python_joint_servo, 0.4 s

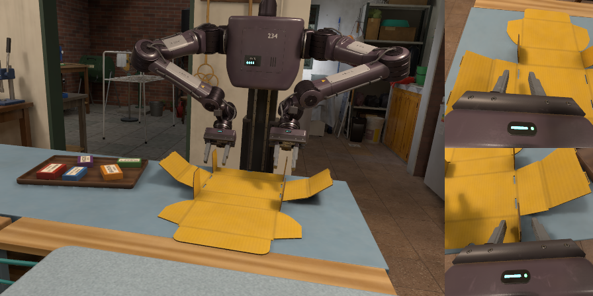R joints 75 38 -129 128 -25 -81 -35, 365 -114 839, 69 -1 -72, -2 -100 0, 55. L joints 77 47 -111 121 -35 -64 -43, 488 126 889, 72 -1 -69, -1 -100 0, 42. Torso joints 756. Base. Camera 1494 118 1200, -95 -18 -26, -20 98 6
right.servo_j([1.306, 0.667, -2.252, 2.242, -0.437, -1.411, -0.612])
right.gripper.move(0.055)
left.servo_j([1.346, 0.814, -1.934, 2.107, -0.615, -1.109, -0.758])
left.gripper.move(0.042)
torso.move(0.756)
base.move(0.000, 0.000, 0.000)

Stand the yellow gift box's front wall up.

right.servo_j([1.319, 0.666, -2.267, 2.241, -0.436, -1.405, -0.602])
right.gripper.move(0.015)
left.servo_j([1.350, 0.816, -1.942, 2.105, -0.604, -1.106, -0.765])
